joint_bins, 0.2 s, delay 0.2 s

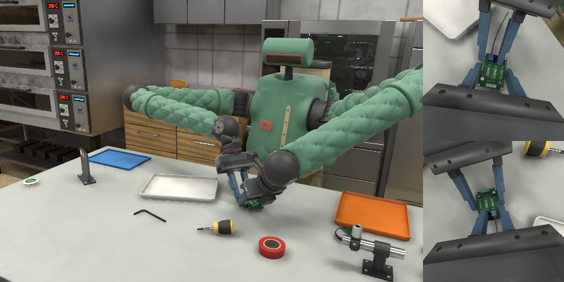R joints 99 23 -94 110 -102 54 34, 717 185 28, 30 53 -79, 87 -50 0, 26. L joints -50 137 36 101 -17 65 -103, 723 217 18, -34 -58 -74, -87 50 0, 54. Torso joints 476. Camera 1515 666 490, -76 -57 -31, -60 80 1

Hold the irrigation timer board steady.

128 128 128 128 128 128 128 0 128 128 128 128 128 128 128 102 128
